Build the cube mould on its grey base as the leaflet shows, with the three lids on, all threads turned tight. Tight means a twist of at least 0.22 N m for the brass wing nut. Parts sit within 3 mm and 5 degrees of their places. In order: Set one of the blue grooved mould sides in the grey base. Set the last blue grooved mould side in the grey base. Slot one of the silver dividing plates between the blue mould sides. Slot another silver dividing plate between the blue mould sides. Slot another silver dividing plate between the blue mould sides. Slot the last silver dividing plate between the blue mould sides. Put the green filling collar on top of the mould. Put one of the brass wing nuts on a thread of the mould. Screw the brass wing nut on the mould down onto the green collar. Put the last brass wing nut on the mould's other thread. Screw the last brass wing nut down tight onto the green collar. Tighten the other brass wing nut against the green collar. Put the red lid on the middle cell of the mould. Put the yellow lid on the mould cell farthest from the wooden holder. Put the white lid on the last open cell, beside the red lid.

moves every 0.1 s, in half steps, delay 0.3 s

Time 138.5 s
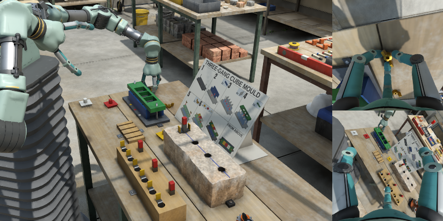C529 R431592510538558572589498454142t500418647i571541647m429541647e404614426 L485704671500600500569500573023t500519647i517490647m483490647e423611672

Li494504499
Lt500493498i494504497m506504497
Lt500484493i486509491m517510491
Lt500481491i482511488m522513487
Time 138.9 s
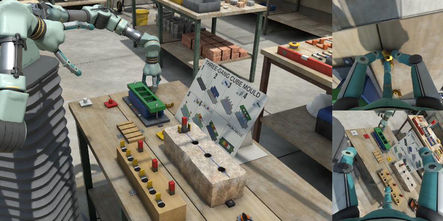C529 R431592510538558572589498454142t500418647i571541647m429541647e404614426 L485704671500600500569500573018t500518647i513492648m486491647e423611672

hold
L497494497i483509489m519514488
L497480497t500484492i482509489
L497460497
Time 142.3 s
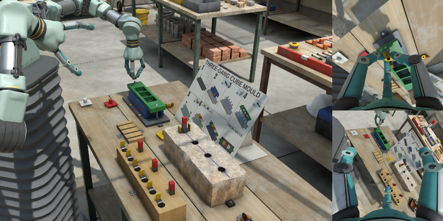C529 R431592510538558572589498454142t500418647i571541647m429541647e404614426 L464677652501600499590500543013t500515646i510493646m486492647e403597684

L499512499
L499510499t499478488i478511486m526519480
L497510497
L497510500
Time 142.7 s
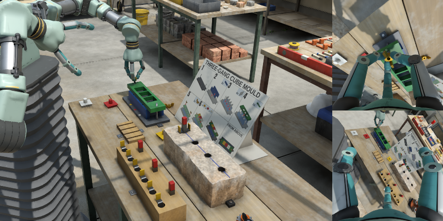C529 R431592510538558572589498454142t500418647i571541647m429541647e404614426 L464679652501600498590500543013t500515646i510493646m486492647e403597684

L497508500t499478488
Lt499478487
Lt499478487i479511485
Lt499478487
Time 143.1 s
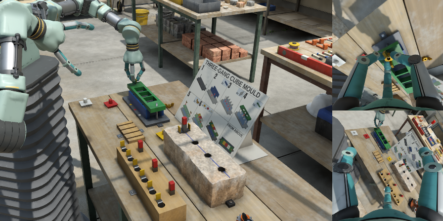C529 R431592510538558572589498454142t500418647i571541647m429541647e404614426 L464682652502600498590500543013t500515646i510493646m486492647e404597684

Lt499479488i479511486
Lt499479488m527520479
L499496501500524500500t499479488
L500496500500562500500t498478488
L501496501500592500500t498479488i480512486
L501496501501602499500t498479488
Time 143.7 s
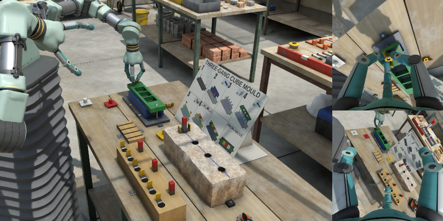C529 R431592510538558572589498454142t500418647i571541647m429541647e404614426 L464682652502600498590500543013t500515646i510493646m486492647e404598684

L503496500501602499500t498479488
L503496500500604500500t498479488m528519479
L503496500500610500500t498479488i481512487
L504496499500612500500t498479488
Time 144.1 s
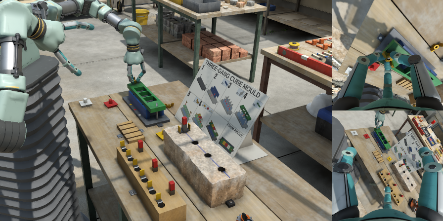C529 R431592510538558572589498454142t500418647i571541647m429541647e404614426 L464682652500600497600500503013t500515646i509492646m486492647e404598684

L503496497500614500500t498479488
L503496497500614500500t498479488
L503496497500610500500t498479488
L503496497501606499500t498478488
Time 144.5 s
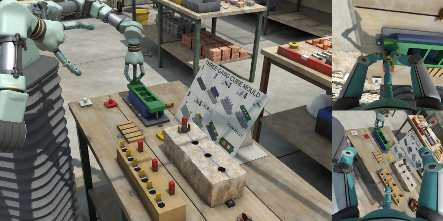C529 R431592510538558572589498454142t500418647i571541647m429541647e404614426 L464682652499600497583500444013t500515646i509493646m486492647e405598683

L501496496501598499500t498478488
L501496496500590497500t498478488i482512488
L501496496499576499500t498478488e510496499
L501496496500564500500t498478488
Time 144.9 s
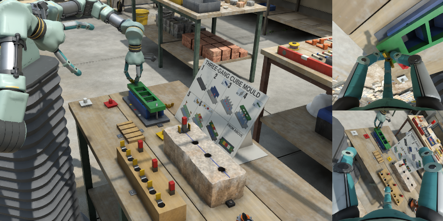C529 R431592510538558572589498454142t500418647i571541647m429541647e404614426 L465682652497600499533500406013t500515646i509493646m486492647e407599683

L501496496500544500500t498478488
L500496497500526500500t498478488
Lt498478487m529518478
Lt498478487i483511488
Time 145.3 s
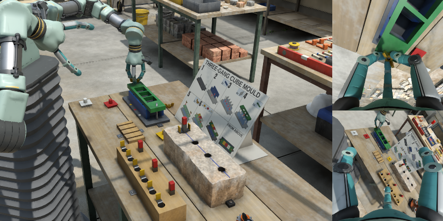C529 R431592510538558572589498454142t500418647i571541647m429541647e404614426 L465682652497600500486500401013t500515647i509493646m486493647e408598682

Lt498478487
Lt498479488i483511489m527517480
L500494497t499490495i492505495m514509492
Lt500501500i500500501m500501500
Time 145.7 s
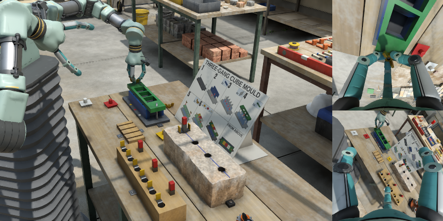C529 R431592510538558572589498454142t500418647i571541647m429541647e404614426 L465682652497600500475499403013t500515646i510493646m486492647e408598682

L500492497t500502500i501499500m499499500
L500492497t500502500i502499500m498499500
Lt500503499i503498499m498499499
Lt500508500i510495500m494497499
L498494510t500516500i517492500m486492498
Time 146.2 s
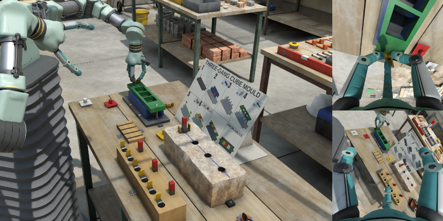C529 R431592510538558572589498454142t500418647i571541647m429541647e404614426 L465682652497600500475499403018t500518647i511492647m484491648e408598682

L498492527500500497500t500521500i522489500m480488499
L495492535t500518500i519490500m483490500
L484494529
L477496522500500497500
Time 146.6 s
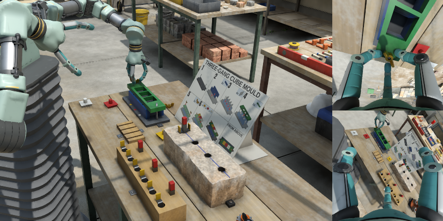C529 R431592510538558572589498454142t500418647i571541647m429541647e404614426 L465682652497600500475500403041t500530647i523486646m475486646e408598682

L473496521500500494500
L477496531i502499500
L485496542
L500498550
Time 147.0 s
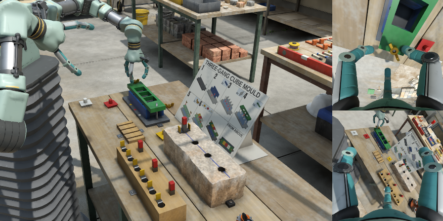C529 R431592510538558572589498454142t500418647i571541647m429541647e404614426 L464681658499600500475500403072t500544647i538478646m461478646e404597684

L517498547
L535498536
L546496519
L551496498t500497499
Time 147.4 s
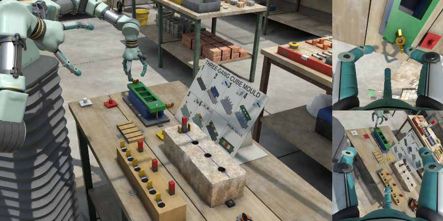C529 R431592510538558572589498454142t500418647i571541647m429541647e404614426 L462681664501600500475500403075t500547647i539477646m461478646e399596685

L549496478t500497499
L536496460
L517496448t500499500
L494496445
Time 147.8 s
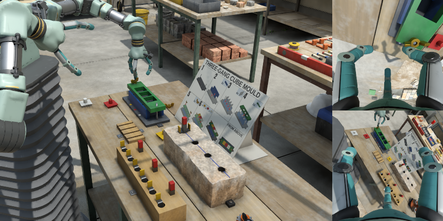C529 R431592510538558572589498454142t500418647i571541647m429541647e404614426 L469681668500600500475500403074t500545646i539477646m461478646e403597684

L476498449t500502501
L458498462
L447498479t500504501
L446498502t500504500
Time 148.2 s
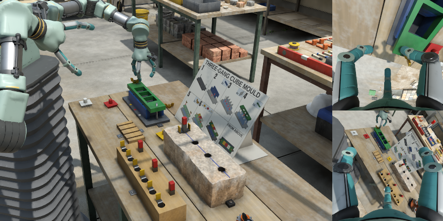C529 R431592510538558572589498454142t500418647i571541647m429541647e404614426 L473681660501600500475500403071t500541646i539477646m461478646e409598682

L449498522t500504500
L462498539t500503500
L478498549
L500498552
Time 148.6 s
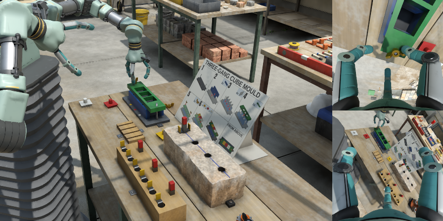C529 R431592510538558572589498454142t500418647i571541647m429541647e404614426 L465681657501600500475500403074t500545647i539477646m461478646e404597684

L520498547
L538496533t500497500
L548496515t500495500
L551496493
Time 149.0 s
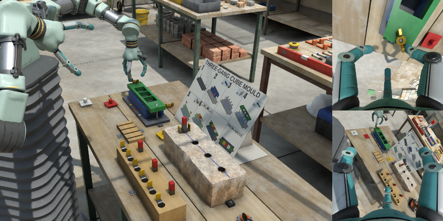C529 R431592510538558572589498454142t500418647i571541647m429541647e404614426 L462681665501600500475500403077t500549647i539477646m461478646e399596685

L547496474t500495500
L533496457t500497500
L515496447
L491496445t500501500
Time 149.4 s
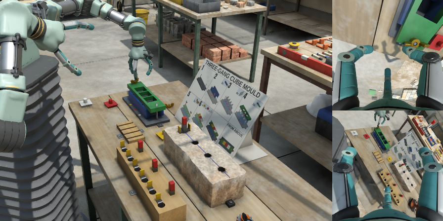C529 R431592510538558572589498454142t500418647i571541647m429541647e404614426 L470681668500600500475500403074t500545647i539477646m461478646e404597684

L473498451t500503500
L455498465t500504500
L447498482
L446498505t500504500
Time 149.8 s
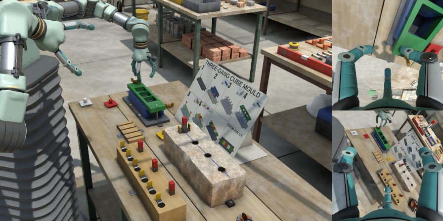C529 R431592510538558572589498454142t500418647i571541647m429541647e404614426 L472681660501600500475500403071t500541646i539477646m461478646e409599682

L450498526t500504500
L464498540
L482498551
L505498551
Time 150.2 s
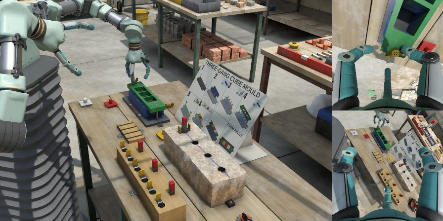C529 R431592510538558572589498454142t500418647i571541647m429541647e404614426 L465682657501600500475500403074t500545646i539477646m461478646e404597684

L525496546t500498500
L540496530t500496500
L551496512t500495500
L551498490t500494500
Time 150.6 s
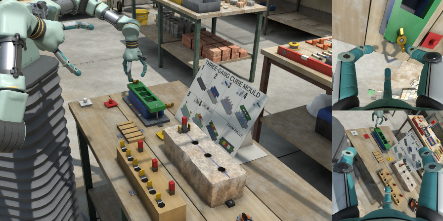C529 R431592510538558572589498454142t500418647i571541647m429541647e404614426 L462682665501600500475500403077t500549647i539477646m461478646e399596685

L544496471
L528496454t500498500e540508484
L511496445e530504488
L487496446e514498495
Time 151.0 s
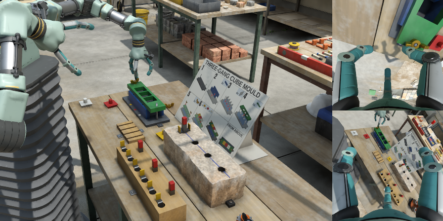C529 R431592510538558572589498454142t500418647i571541647m429541647e404614426 L470682667500600500475500403073t500544647i539477646m461478646e404598684

L468498453t500503500
L454498469t500504501
L445498486
L446498510t500504500
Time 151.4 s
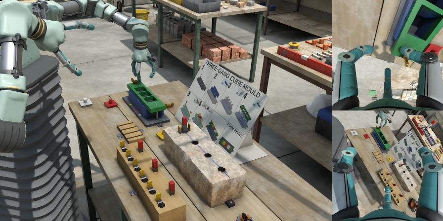C529 R431592510538558572589498454142t500418647i571541647m429541647e404614426 L472682659501600500475500403071t500541646i539477646m461478646e409598682

L451498527t500503500
L469498543t500503500
L485498551t500501500
L507498551t500499500
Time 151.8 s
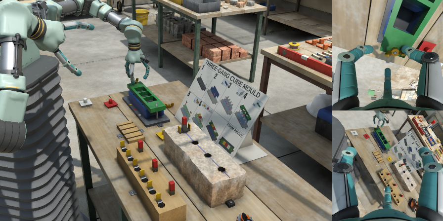C529 R431592510538558572589498454142t500418647i571541647m429541647e404614426 L464682657501600500475500403074t500545647i539477646m461478646e404597684

L527496543t500497500
L543496528t500496500
L552496508t500495499
L550496485t500495499
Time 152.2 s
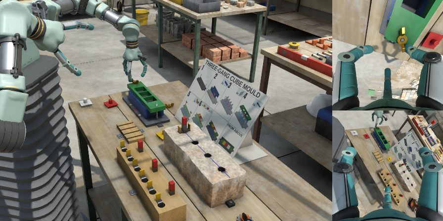C529 R431592510538558572589498454142t500418647i571541647m429541647e404614426 L462682666501600500475500403077t500549647i539477646m461478646e399596685

L543496467t500496499
L528496457t500498500
L514496456
L502492470t500501501
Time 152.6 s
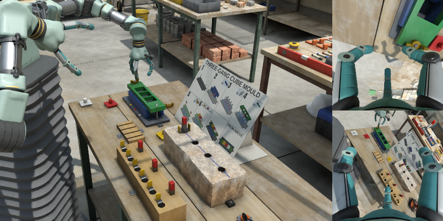C529 R431592510538558572589498454142t500418647i571541647m429541647e404614426 L470682667500600500475500403073t500544646i539477646m461478646e405597683

L497484489t500503501
L496482501t500504501
L496484504t500504500
Lt500503500
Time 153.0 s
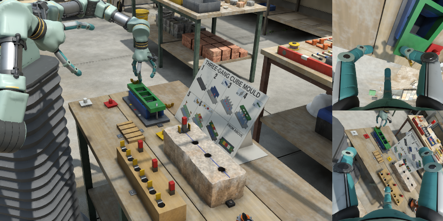C529 R431592510538558572589498454142t500418647i571541647m429541647e404614426 L474682661501600500475500403072t500541646i539477646m461478646e409599682

Lt500503500
Lt500501500
hold
hold
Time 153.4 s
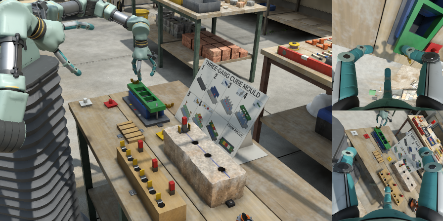C529 R431592510538558572589498454142t500418647i571541647m429541647e404614426 L473680662501600500475500403074t500545647i539477646m461478646e409598682

L499482499t500495500i496503500m504502500
L500466497t500488500i490506500m510506500
L506456492501498499500t500488500i490506500m510506500
L513458482503496494500t500489500i490506500m510506500
L529472464507492487500t500494498i493504498m507504498
L546484447510486479500t500497500i498501500m502501500
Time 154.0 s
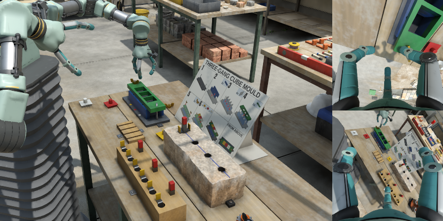C529 R431592510538558572589498454142t500418647i571541647m429541647e404614426 L474677662501600500475500403060t500537647i533481646m467481647e408598682

L567502425509474472500t500496499i495503499m505503499
L581516414505462470500t500489497i487508495m514508495
L591530404498452477500t500498500i498501500m503501500e587524447
L594540404490448490500t500504502i503498502m496498502
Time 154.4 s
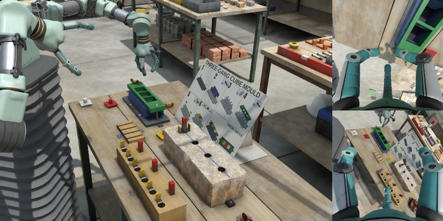C529 R431592510538558572589498454142t500418647i571541647m429541647e404614426 L479673656508600504481506402044t500529646i526485646m474485646e410598681

L589548411486452508500i507496503
L579552421484460524500
L562554438485472528500t500501500
L543554453490484524500
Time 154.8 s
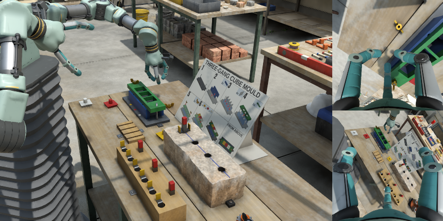C529 R431592510538558572589498454142t500418647i571541647m429541647e404614426 L495678641518598507508505400037t500527646i523487646m478487646e423601673

L523550472494492514500
L509544486
L500530497
hold
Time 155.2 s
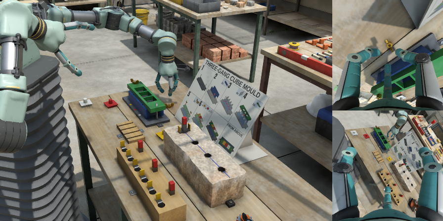C529 R432592510538558572589498454142t500418647i571541647m429541647e404614426 L506688630502600500524500403042t500529647i525486646m475486647e440608657

L497504500
hold
hold
hold
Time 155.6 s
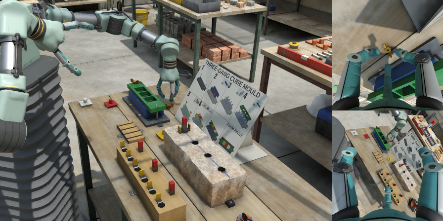C529 R431592510538558572589498454142t500418647i571541647m429541647e404614426 L506693629500600500525500403042t500529647i525486646m475486647e443612653

hold
L496506499
L494516500500502500500
L493528498500504500500
L494532500
L496534499
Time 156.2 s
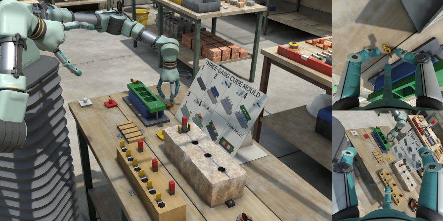C529 R431592510538558572589498454142t500418647i571541647m429541647e404614426 L507694629500600500524500403042t500529647i525486646m475486647e443612653

L496532499
L496526499
L497520500
hold
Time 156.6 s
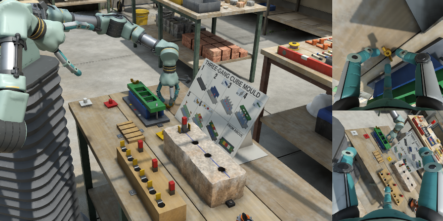C529 R431592510538558572589498454142t500418647i571541647m429541647e404614426 L506699629500600500523500403042t500529647i525486646m475486647e443615651

hold
L497498497
hold
hold
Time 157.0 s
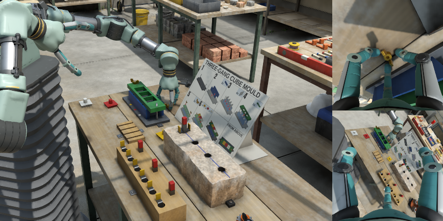C529 R431592510538558572589498454142t500418647i571541647m429541647e404614426 L506704629500600500523500403042t500529647i525486646m475486647e443617650

Lt500495500i496502500m505502500
hold
Lt500495500m505502500
Lt500495500i496502500m505503500
Lt500495500m505503500
Lt500495500i496502500m505503500
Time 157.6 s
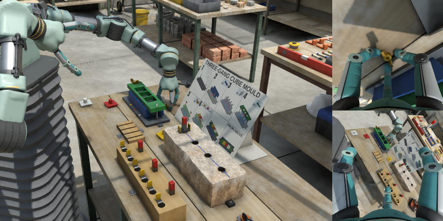C529 R431592510538558572589498454142t500418647i571541647m429541647e404614426 L506704629500600500523500403035t500525647i523487646m478487647e443618650

Lt500495500i496502500m505503500
Lt500495500i496502500m505503500
Lt500499500i496502500m505503500
Li496503500m500501499
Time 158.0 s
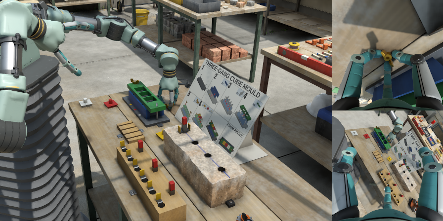C529 R431592510538558572589498454142t500418647i571541647m429541647e404614426 L506704629500600500523500403025t500519647i519489646m483490647e443618650

Li496503500
Li496503500
Li495504499
Lt500498499i499502499m501501500
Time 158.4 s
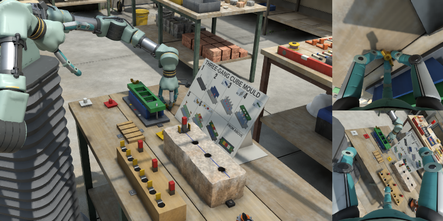C529 R431592510538558572589498454142t500418647i571541647m429541647e404614426 L506704629500600500523500403019t500518647i515491647m487492648e443618650

Lt500490496i490507494m511506495
Lt500482491i481512487m520512488
Lt500477487i474516481m526515482
Lm524515482
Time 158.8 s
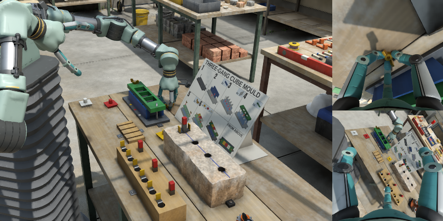C529 R431592510538558572589498454142t500418647i571541647m429541647e404614426 L506704629500600500523500403018t500519647i513492647m485492647e443618650

L497486500i476514482
L496468499m524516482
L497446500
L497430497
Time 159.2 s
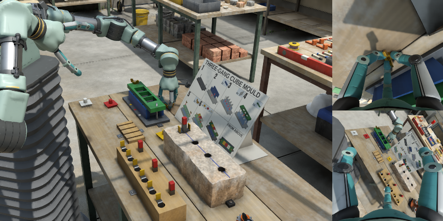C529 R431592510538558572589498454142t500418647i571541647m429541647e404614426 L506704629500600500523500403013t500516646i511494646m488492646e443618650

L493422490501496496500
L485420473503488489500
L474418450502470482500
L463414421499448476500
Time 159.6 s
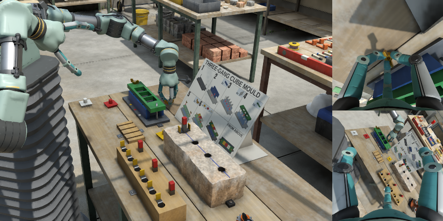C529 R431592510538558572589498454142t500418647i571541647m429541647e404614426 L506698629501600500523499403013t500516646i511494646m488492646e443614652

L457414400495428480500i476513483m524517482
L451420386492416491500
L454434386489418505500
L458450393490430518500
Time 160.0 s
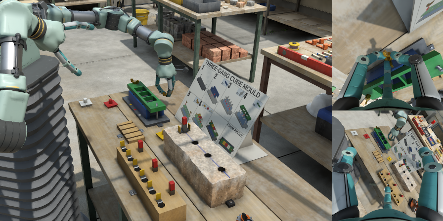C529 R431592510538558572589498454142t500418647i571541647m429541647e404614426 L503684622509600501536498407013t500516646i511494646m488492646e439608658

L465470412494450523500
L472486430497470520500
L480506453498484513500
L485522473
